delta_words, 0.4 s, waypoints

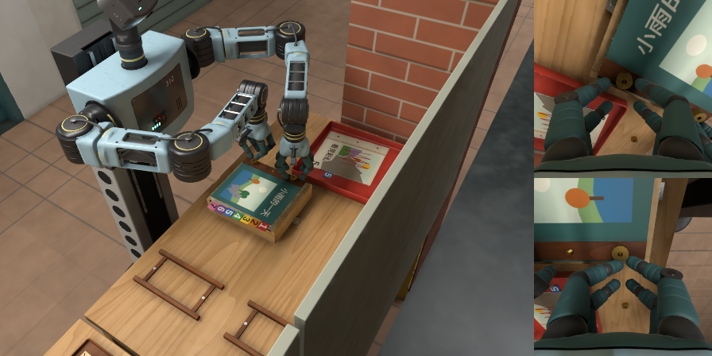R -71 953 1043, 0 100 0, -84 0 54, 2, tips 15 -7 128, 19 12 129, -19 11 130, -19 -12 130. L 37 957 963, -1 100 0, -100 -1 10, 31, tips 18 23 131, 19 -24 131, -19 -23 131, -19 23 131. Base. Camera 1048, -3 71 70, 100 5 0

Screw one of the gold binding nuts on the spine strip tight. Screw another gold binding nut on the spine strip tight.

R left 15 down 2 near 7 ccw 40 open 37t504479503i500514502m500514501r500486501 L left 13 up 2 near 8 ccw 39 close 1t500500500i500502500m500500500r500500500 B500499499
